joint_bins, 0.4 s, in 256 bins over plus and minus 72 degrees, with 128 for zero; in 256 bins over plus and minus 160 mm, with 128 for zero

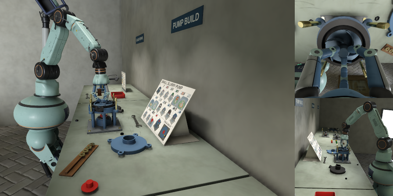R joints 45 22 109 7 44 69, 337 -328 1016, 4 0 -100, -49 -87 -2, 24, tips 0 -20 145, 17 10 144, -17 11 145. Torso joints 312. Base. Camera 293 -1405 1258, 27 94 -22, 96 -28 1

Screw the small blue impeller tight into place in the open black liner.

127 128 128 124 127 217 16 128 128 128 128 128 128 128 128 128 128 128 128 128
